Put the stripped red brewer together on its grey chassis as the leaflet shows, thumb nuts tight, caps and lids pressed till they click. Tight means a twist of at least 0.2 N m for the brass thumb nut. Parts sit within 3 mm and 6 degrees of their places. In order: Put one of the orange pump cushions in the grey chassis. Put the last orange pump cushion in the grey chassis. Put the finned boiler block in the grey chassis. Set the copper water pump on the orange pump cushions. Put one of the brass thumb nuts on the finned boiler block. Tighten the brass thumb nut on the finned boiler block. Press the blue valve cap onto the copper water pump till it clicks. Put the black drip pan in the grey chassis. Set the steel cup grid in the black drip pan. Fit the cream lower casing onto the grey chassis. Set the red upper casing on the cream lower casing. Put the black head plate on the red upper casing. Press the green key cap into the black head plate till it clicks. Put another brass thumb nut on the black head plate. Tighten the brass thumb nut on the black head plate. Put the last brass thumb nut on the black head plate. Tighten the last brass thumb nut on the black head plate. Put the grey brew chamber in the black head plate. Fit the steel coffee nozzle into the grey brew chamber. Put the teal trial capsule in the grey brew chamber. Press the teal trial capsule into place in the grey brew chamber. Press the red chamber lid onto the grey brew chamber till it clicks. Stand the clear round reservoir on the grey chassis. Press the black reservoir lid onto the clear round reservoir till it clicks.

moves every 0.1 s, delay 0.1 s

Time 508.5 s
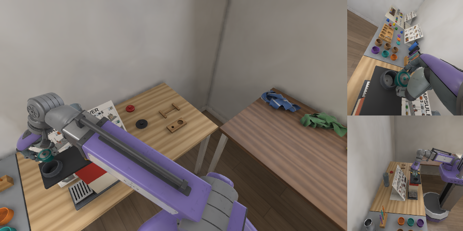C549 R389637319500600502404501472038t516519622i524573623m506570623r492529564l483531557e436593320

R499510493
Rt499505499m501496499l501500501
Rr499500500l501500502
Rm500496499r499500501l501500503
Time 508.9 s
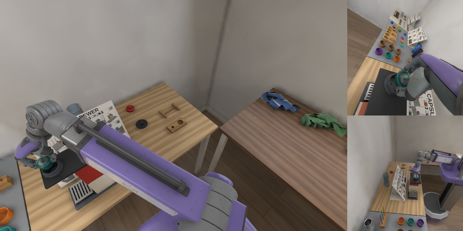C549 R388641316501600502405501469038t515518622i524572623m506570623r492529564l483531557e435597317

R501499500500500501500i500498500
R501502500
R501506501501500501500
R501508501
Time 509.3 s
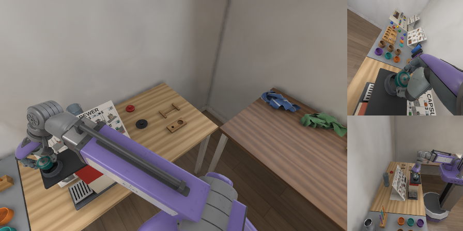C549 R388642316500600502405500469038t515518622i524572623m506570623r492529566l483530559e435598317

R501508500
R501508500
R501508500
R501506500
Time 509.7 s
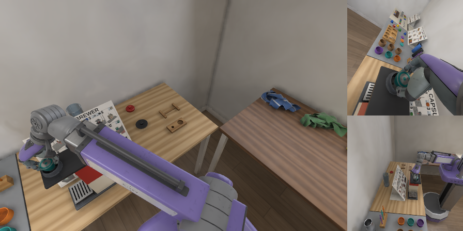C549 R388646316499600502405500469038t515518622i524572623m506570623r492529566l483530559e435601317

R501504500
hold
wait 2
Rt500503500i500499500m500498500r499500500l500500501
Rt500499500i500499500m500499500r500501500l500501500
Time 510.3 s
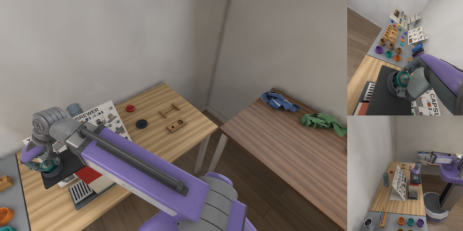C549 R387647316499600502405500469038t515518622i524572623m506570623r492529566l483530559e435602317

Ri500501500m500501500r500500499l501500500
R502498500r500500499l501500500
R502497500t500499500i500502500m500502500
R501495501i500502500
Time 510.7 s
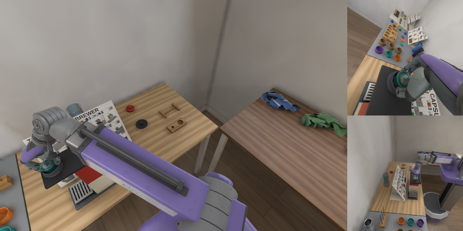C549 R388647316499600502405500469041t515516622i524574623m506572623r492529566l482531559e436602317

R501490501t500495500i500505500m500505500r500500501l500500501
R501484500t500493500i500509500m500511500r500500505l500500502
R501481500r500500506l500501508
R501482500t500498500r500500506
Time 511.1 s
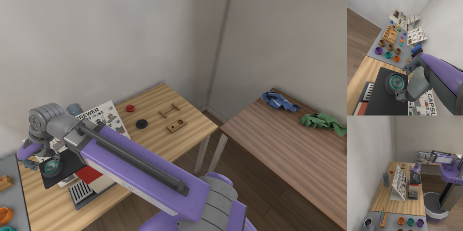C549 R388642316499600502405500469055t515510622i524581623m506580623r492529569l482530560e435599317

R501490500t500501500l500501504
R501496500t500502500r499501503l500501502
Rr499501503l500501502
Rl500501502
Rt501501500i500501500r500501502l500501502
